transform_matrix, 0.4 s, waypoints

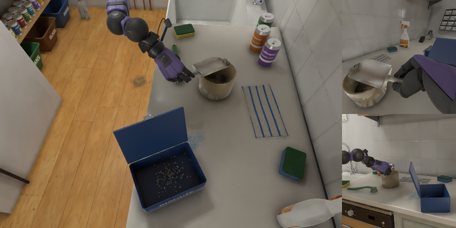R 580 344 130, -23 56 -80, 88 47 8, 10, tips 15 33 122, 23 58 122, 6 58 122, -8 29 64, -17 31 57. Base. Camera 1112 347 710, -53 -8 -85, -10 99 -3
matrix: -0.420 0.877 -0.231 0.580 0.681 0.473 0.558 0.344 0.599 0.077 -0.797 0.130; gripper: 0.010; thumb: 0.015 0.033 0.122; index: 0.023 0.058 0.122; middle: 0.006 0.058 0.122; ring: -0.008 0.029 0.064; little: -0.017 0.031 0.057
base: 0.000 0.000 0.000

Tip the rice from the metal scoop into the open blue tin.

matrix: -0.270 0.938 -0.217 0.573 0.531 0.333 0.779 0.325 0.803 0.096 -0.588 0.124; gripper: 0.000; thumb: 0.018 0.055 0.113; index: 0.021 0.050 0.119; middle: 0.006 0.049 0.119; ring: -0.008 0.029 0.063; little: -0.016 0.030 0.058
